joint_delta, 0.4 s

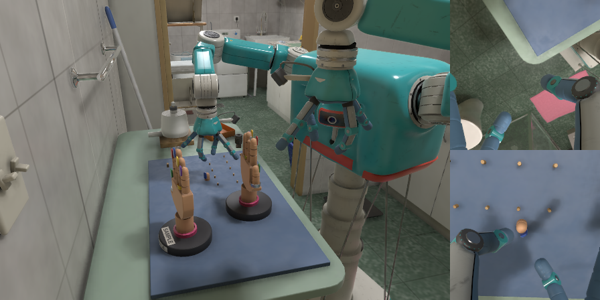R joints 97 50 -91 104 100 -74 35, 446 -149 103, -1 0 -100, 81 59 0, 35, tips 0 -24 123, 96 0 108, 0 24 123, -96 0 109. L joints 109 81 -77 109 -62 100 -35, 398 302 309, 0 0 -100, 2 -100 0, 47, tips 0 30 123, 95 0 110, 0 -30 123, -95 0 110. Torso joints 391. Base. Camera 767 699 526, -37 -83 -41, -91 41 -1

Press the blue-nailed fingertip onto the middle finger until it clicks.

R474492489484473516481499t500500500i499500501m500500500r501500500 L500500500500500500500501t500500500i502500498m500500500r499500499 B500500500
